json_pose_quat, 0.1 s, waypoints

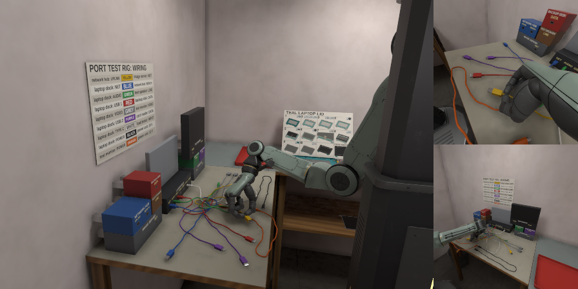R 170 428 14, -30 -30 -91, -59 81 -7, 0, tips 22 45 129, 25 64 131, 8 53 79, -13 50 71. Base. Camera -743 310 545, 94 23 -27, 24 -97 1
{"arm": {"position": [0.170, 0.428, 0.014], "rotation": [0.194, 0.295, -0.930, 0.099], "gripper": 0.000, "thumb": [0.022, 0.045, 0.129], "index": [0.025, 0.064, 0.131], "middle": [0.008, 0.053, 0.079], "ring": [-0.013, 0.050, 0.071]}, "base": [0.000, 0.000, 0.000]}

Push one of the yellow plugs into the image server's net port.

{"arm": {"position": [0.170, 0.428, 0.021], "rotation": [0.194, 0.301, -0.928, 0.101], "thumb": [0.023, 0.048, 0.127], "index": [0.026, 0.060, 0.128], "middle": [0.008, 0.053, 0.080]}}
